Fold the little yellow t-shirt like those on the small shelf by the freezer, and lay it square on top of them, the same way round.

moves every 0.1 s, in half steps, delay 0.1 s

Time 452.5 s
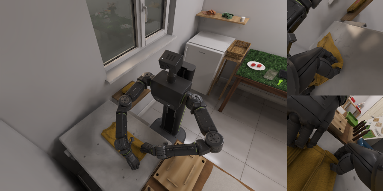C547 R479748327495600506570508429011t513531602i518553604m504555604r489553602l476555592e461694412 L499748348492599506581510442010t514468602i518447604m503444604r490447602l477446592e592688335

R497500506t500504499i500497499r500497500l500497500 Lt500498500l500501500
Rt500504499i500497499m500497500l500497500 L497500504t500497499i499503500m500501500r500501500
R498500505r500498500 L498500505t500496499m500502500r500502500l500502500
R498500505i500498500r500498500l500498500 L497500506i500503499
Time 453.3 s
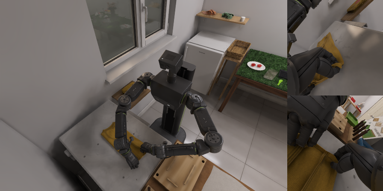C547 R478748327495600506570508429003t513535602i518550604m504551605r489549602l477550592e460694413 L498748349492599506581510442004t514466602i518450604m503447604r490451602l477449592e591688335

R498500505t500504499i499497500m500497500r500498500l500498500 Li500503500l500501500
Ri499496499m500497499 Lm500501500r500501500
Rr500498500l500498500
Rt500505499i500495499m500497499r500498500 Lt500496499l500501500
Lm500501500r500501500
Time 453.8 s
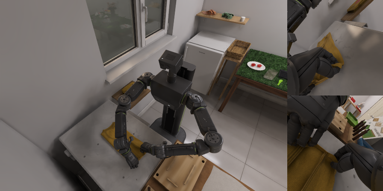C547 R478748327495600506570508429002t513535602i517549604m503550605r489546603l476548592e460694413 L498748349492599506581510442004t513466602i518451604m503448604r490452602l477450592e591688335

Rl500499500 Li500503499
Rt500506498m500496499r500499500l500498500 L499500503m500502500
Ri500495498r500499500 Lt500495499
Lr500501500l500501500
Rr500499500
Li499504499m500502500r500502500
Lt500495498l500501500
R498496505 L498496505
R495490507 L495490507499500498500t501494498i500505499m500502500l500501500
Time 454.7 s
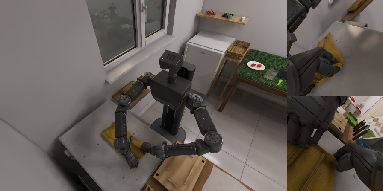C547 R478747327495600506570508429001t513535603i518549605m503549605r489544603l476545592e460694413 L498747349492599506581510442003t513466603i517451604m503449604r490453603l477452592e590688335

R492482511 L491482509
R489474513497500499500 L489474513
R488470516 L487470514497500499500m500502499r500501500l500501500
R486468516496500497500 L486468516t500493498i500505498
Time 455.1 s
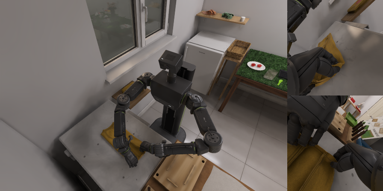C547 R476745328495600505570507429001t513535603i518549605m503548605r489544603l476545592e458693415 L497745350492600506581510442002t513466603i518452605m503450605r490454602l477453592e590687335

R484466517 L483468516498498496500r500501500
R482466517498500496500 L482466517
R481466519498500496500 L481466519498498496500m500503499
R477466521 L479464520r500501500
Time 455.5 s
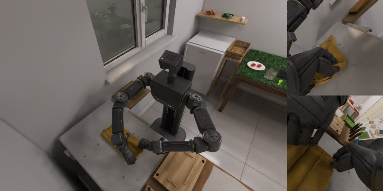C547 R474740330496600504570506429001t513535603i518549605m503548605r489544603l476545592e454690417 L494740352494600505581508442002t513465603i518451605m503450604r490455602l477453592e587684335

R478462523496500497500 L476464524498498496500l500501500
R475462525496500497500 L475462525498498496500i499506498e466470504
R473462526495500496500 L473462526498498496500
R472462528 L471460527498498496500
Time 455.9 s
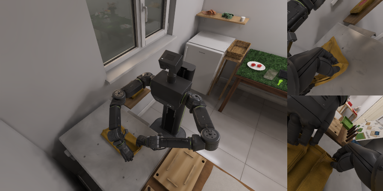C547 R470734334498600502570503429001t513535603i518549605m503548605r489544603l476545592e450688421 L491734355496600504582506443001t513465603i518451605m503451604r490456603l477454592e584680335

R469460528497500495500 L471460527498498496500
R472458528497500495500 L469458528496498497500
R470456529495500496500 L470458529496498497500
R469456530495502496500 L469456530495498496500
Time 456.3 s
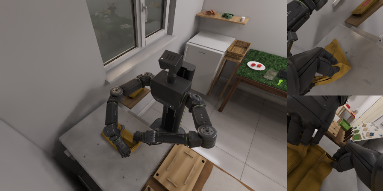C547 R466728338500600500570500429001t513535603i518549605m503548605r489544603l476545592e446685426 L486728359497600502583504444001t513465603i517451605m503451604r490456603l477454592e579675336

R467454531 L469456530497498495500
R467454531495500496500 L467454531497498495500e457464516
R467456531495500496500 L465456532498498496500
R465458532495500496500 L463456533497496495500
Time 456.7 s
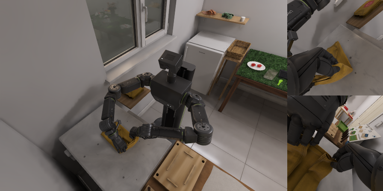C547 R460721342502600498570497429001t513535603i518549605m503548605r489544603l476545592e442683431 L481721364500600501583500444001t513465603i517451605m503451604r490456603l477454592e573670338

R462458536495500496500 L461458534t501493497
R461460537495500496500 L461460537495496496500
R457462539494500494500 L459462538495496496500
R457464539494502494500 L456466541495496496500e442470531
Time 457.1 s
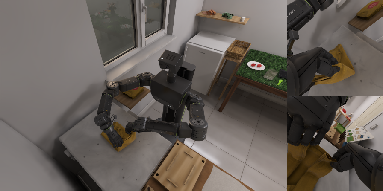C547 R454714348505600494570493429001t513535603i518549605m503548605r489544603l476545592e437681439 L474714370503600499584496446001t513465603i517452605m503451604r490456603l477454592e564664343

R456472541494502494500 L454472541497496495500e441472534
R455482542494502494500 L455482542496498493500
R455496542494500494500 L455494542496498493500
R455510542494500494500 L455510542496496493500
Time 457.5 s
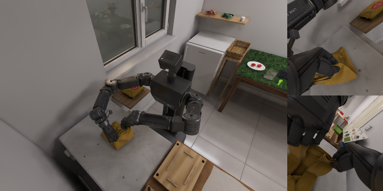C547 R447711353508599491569488428001t513535603i518549605m503548605r489544603l476545592e434681444 L467711375507600497585493448001t513466603i517452605m503451604r490456603l477454592e557660347

R455520542494500494500 L454520541495496496500
R457526539494500494500 L455528540495496496500
R461532537494500494500 L459532538495498496500
R464536535495500496500 L464536535497498495500
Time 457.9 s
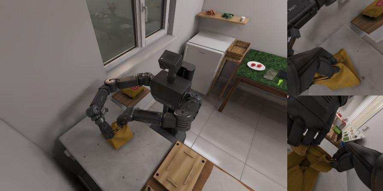C547 R440714360511599488568484429001t513535603i518549605m503548605r489544603l476545592e431684451 L460714382510599495586489450001t513466603i517452605m503451604r490456603l477454592e548660352

R465540532495500496500 L467540531498498496500
R469542530 L469542530498496496500e453516527
R469542528495502496500 L470544529e454514529
R471542527 L469542528496498497500e455516531
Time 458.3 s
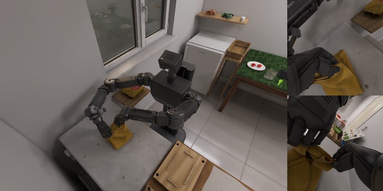C547 R434720365514598486568480429001t513535603i518549605m503548605r489544603l476545592e428689456 L454720387513599494586486451001t513466603i517452605m503451604r490456603l477454592e540662356

R471542527495502496500 L471540527496498497500e457526525
R471540527496500497500 L471538527496498497500e457536521
R473538526496500497500 L473538526498498496500e459546517
R473534526496500497500 L473536526498498496500e461552516
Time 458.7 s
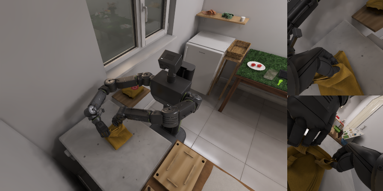C547 R429727369516597483567477429001t513535603i518549605m503548605r489544603l476545592e427693461 L449727391515599492586483452001t513466603i517452605m503451604r490456603l477454592e533665361

R476534527496500497500 L475534525498498496500e464552517
R475530525496500497500 L475532525496498497500e465552519
R476530524496500497500 L476530524496498497500e467550520
R476526524496500497500 L476528524496498497500e468552521
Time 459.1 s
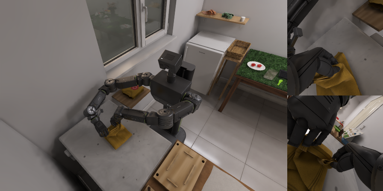C547 R424733373518597481566474430001t513535603i518549605m503548605r489544603l476545592e427697465 L444733395518598491586480453001t513466603i517452605m503451604r490456603l477454592e526674364

R478526523498500496500 L477526521e469546523
R479524520498502496500 L478524523499498498500e470546525
R479522520498502496500 L479522520499498498500e476536527
R481520519496500497500 L482520521498498496500e475536529
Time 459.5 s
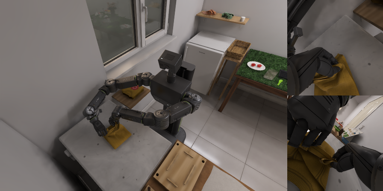C547 R421737376519596480566472430001t513535603i518549605m503548605r489544603l476545592e426699466 L441737398519598490586478454001t513466603i517452605m503451604r490456603l477454592e523680367

R481518519496500497500 L483518518e475534529
R484516517 L484516517496498497500e479528529
R487512514 L487512514e484522525
Le488518516
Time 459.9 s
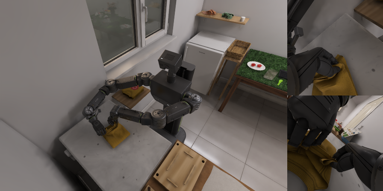C547 R418740379521595478565470430001t513535603i518549605m503548605r489544603l476545592e426701468 L437740401521597489586476455001t513466603i517452605m503451604r490456603l477454592e519685371

L498502505
hold
hold
hold
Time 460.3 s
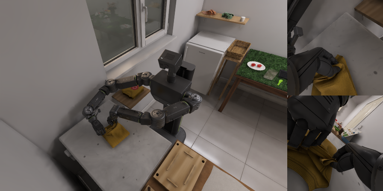C547 R417741380521595478565470430001t513535603i518549605m503548605r489544603l476545592e427701468 L436741402521597489586476456001t513466603i517452605m503451604r490456603l477454592e518686373

hold
hold
R504498500
R505498497
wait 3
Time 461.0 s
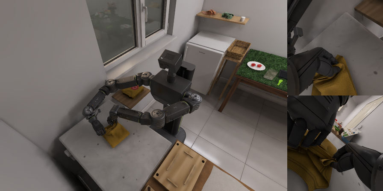C547 R417741379521595478565470430001t513535603i518549605m503548605r489544603l476545592e427701468 L436741402521597489586476456001t513466603i517452605m503451604r490456603l477454592e518687373

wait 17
R500498504497500499500 L502500504500498500500
R497500506496500497500 L497500506500496500500
R492500511 L493500508500494500500e492512515
R490500512496500497500 L494500510500494500500e490520515
R490500512 L494502510500494500500
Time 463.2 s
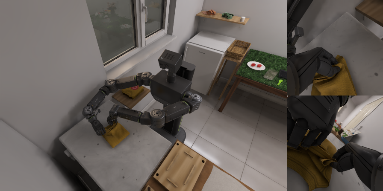C547 R416741380522595476565468431001t513535603i518549605m503548605r489544603l476545592e427702468 L436741402521597489587476457001t513466603i517452605m503451604r490456603l477454592e517687374

R491500509496500497500 L494500510500494500500
R495500507 L497502506
hold
R499498503503500501500t500501499i500499499m500500499r500504500l500504501 L501498502501498502500t500498499i500501499m500499500r500497500l500496501
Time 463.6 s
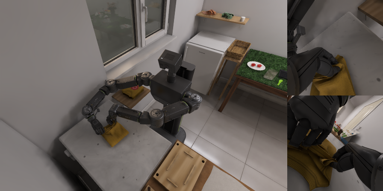C547 R415741381523594475564466431001t513535603i518549605m503548605r489544603l476545592e427702469 L434741404522597490588476460001t513466603i517452605m503451604r490456603l477454592e516689376

R499498503504500503500t500491501i500506500m500507500r500509500l499508501 L502498504502496504500t500508501i500494500m500493501r500491500l499492501
R499498503505500504500t499485502i500510501m500510500r500512500l500514500 L500498504503496505500t500514502i501489501m500490501r500488500l500486500
R498496505505500504500t499485502i500510501m500510501r501509499 L500498504504496507500t500515502i500489501r500491499
R498496505505500504500r500508500l501508499 L498498505504498507500t500509500m500495500r500492500l501492499
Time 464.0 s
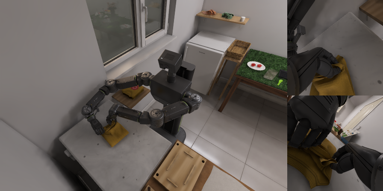C547 R414741382522594476564467431013t513528604i518554605m503554605r489552602l476553592e427702469 L434741404521597491589477461013t513472604i517447605m503445605r489448602l476447593e516689375

R498496505505500504500t500496500m500502500 L500498504504498507500t500504500i500498500r500495500
R498498505505500504500 L499498503501496506500
R497498504505500504500l500501500 L499496503501496506500
R497498504505500504500 L499496503501496506500
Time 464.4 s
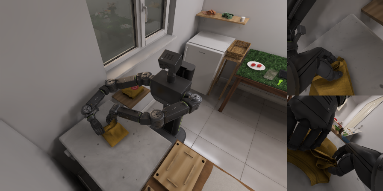C547 R413741383520596478565470430028t512519605i518560605m503560605r489559602l477561591e426701469 L433741405518598493591481462028t513481605i518440605m503440605r489440602l477439592e517689374

R499496503505500504500 L500496504503496505500
R500496504505500504500 L500498504503498505500
R500496504505500504500 L500498504503498505500
hold
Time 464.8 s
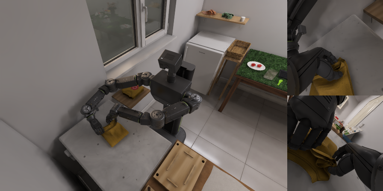C547 R412741383518596481566474429028t512519604i518560605m503559605r489559602l477562592e426700468 L432741406515599494592484464028t513481605i518441605m503440605r489440602l477439592e517689373

R501498502502500504500 L501498502
hold
hold
hold
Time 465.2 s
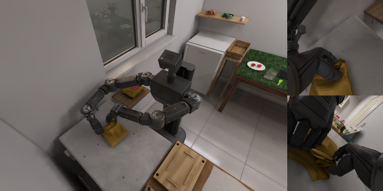C547 R412741383517597482566476429028t512519604i518560605m503559605r489559602l477562592e426700468 L432741406513599495592486464028t513481605i518441605m503440605r489440602l477439592e517689373

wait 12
R503486501501500502500t500496500i500503500m500503500r500504500l500503500 L503488501501500502500t500502500i500497500m500498500r500497500l500497500
R503476501504500503500t500491500i500509500m500509500r500509500l500509500 L504476500502502504500t500508500i500492500m500492500r500492500l500492500
R504464500505500504500t500490500i500509500m500510500r500510500l501508500 L504464500503504505500t500510500i500490500m500491500r500491500l500490500
R504460500506500506500m500507500 L506460499503506505500i500493500
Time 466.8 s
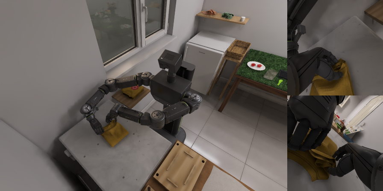C547 R412740383516597483566477429034t512516604i518563605m503563605r489563603l476565592e426699468 L432740406513599495592486464033t513483605i518437605m503438605r489437602l477435592e517689373

R506458499506500506500l500503500 L505458497501506506500t500504500
R510460497506500506500 L509460495503508505500
R518462488508500507500 L517462489504508507500
R530464480508500507500 L529466478504508507500
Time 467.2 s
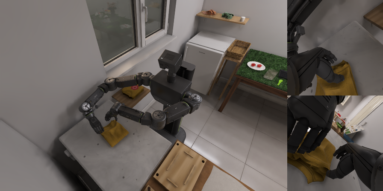C547 R412734383513598486567481428048t512509604i518569605m503570605r489570602l477572592e426695468 L432734406510599496591490461048t513491605i518431605m503431605r489430602l477428592e519687371

R542470469509500509500 L541472467505508509500
R551476464509500509500 L548478459505510509500
R555484462509500509500 L549486456505510509500
R553490463509500509500 L549492456504510507500
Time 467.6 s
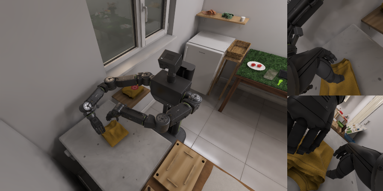C547 R417729379509599491568487427048t512509604i518569605m503570605r489570602l477572592e426692465 L437729401505600498590495456048t513491605i518431605m503431605r489430602l477428592e524686363

R553496463509500509500 L547498457504510507500
R551500464509500509500 L547500457504510507500
R553502463510500510500 L547502457504510507500e553516456
R553504463507500510500e511492460 L547504457506510506500e551516459
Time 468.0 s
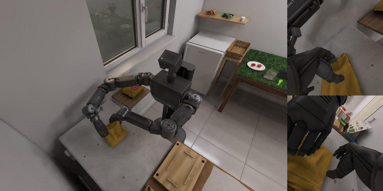C547 R425728373504600496568494427048t512509604i518569605m503570605r489570602l477572592e427690461 L444728394500600500587500451048t513491605i518431605m503431605r489430602l477428592e532688354

R551508464507500510500e512488459 L545508458504510507500
R549508465507500510500e513488461 L544510459506508506500
R547514468509500509500e515490460 L543514461504508507500
R545514469508500507500 L539516463504508507500
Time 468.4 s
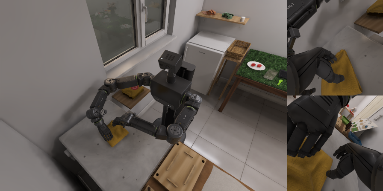C547 R432730368499600501568501427048t512509604i518569605m503570605r489570602l477572592e429688455 L450730387497600503584504447048t513491605i518431605m503431605r489430602l477428592e541691348

R542516473506500508500 L537518467504508507500
R539516475506500506500 L533518469503508505500
R536518479506500506500 L531518472503506505500
R529516482505500504500 L526516477502504504500
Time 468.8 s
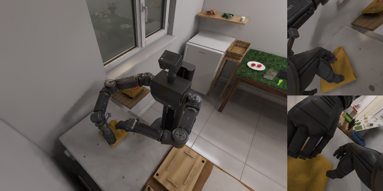C547 R438732363495600505568507427048t512509604i518569605m503570605r489570602l477572592e431687449 L456732382493600505582509443048t513491605i518431605m503431605r489430602l477428592e548695343

R520512487 L518512483
R512506493
L505502497500502500500
hold
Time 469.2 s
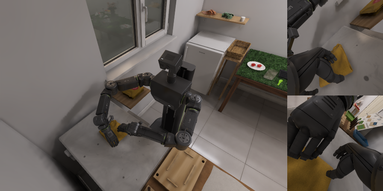C547 R442735360493599508568510427048t512509604i518569605m503570605r489570602l477572592e432687446 L459735378491599506581511442048t513491605i518431605m503431605r489430602l477428592e552698342

hold
hold
R501502502501500502500t500506500i500495500m500495500r500495500l500495500 L501502502501500502500t500494500i500505500m500505500r500505500l500505500
R500508504502502504500 L499508503502502504500
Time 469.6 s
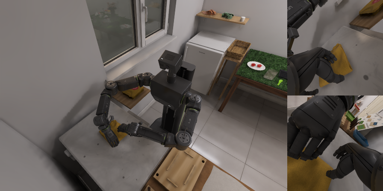C547 R442735360493599508568510427048t512509604i518569605m503570605r489570602l477572592e432687446 L459735378491599506580511441048t513491605i518431605m503431605r489431602l477428592e552698342

R498514505505502504500i500495500m500495500r500495500l500495500 L498514505503504505500i500505500m500505500r500505500l500505500
R497518506505502504500t500504500i500498500m500499500r500497500 L498518505503504505500i500502500m500501500
R495520507505502504500t501508499i500496500m500498500 L498520505506506506500t500493499i500504500m500502500
R495522507506502506500t501500500i500499500m500499500 L497522504506506506500t500499500i500501500m500501500
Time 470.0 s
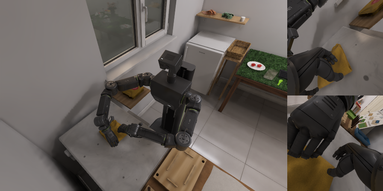C547 R441737361491599510567513427036t512515604i518564605m503565605r489564603l477566592e432687446 L458737379489599508579513440037t513486605i518436606m503436605r489436602l477434592e552700342

R497520506t500499500 L497520504
R498516505505502504500 L499518503503504505500
R500514504 L499516503t500501500
R502514504 L501514502
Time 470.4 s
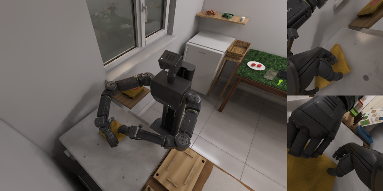C547 R440740362489599512566517427034t513516604i518563605m503564605r489564603l477566592e432688446 L458740379487599511577517438035t513484605i518437606m503437605r489436602l477434592e552704342

R501518502 L501516502
R501520502 L503520501
R501522502 L503522501e499508503
R503522501 L503522501e501506502
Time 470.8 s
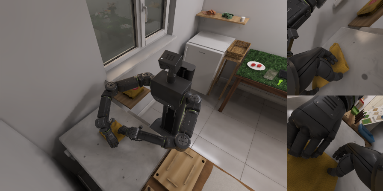C547 R440743362489599513566517427034t513516604i518563605m503564605r489564603l477566592e432689445 L457743379486598511577518438035t513484605i518437606m503437605r489436602l477434592e552706342

R503518501 L503520501
R503516501 L503516501
L503510501
hold
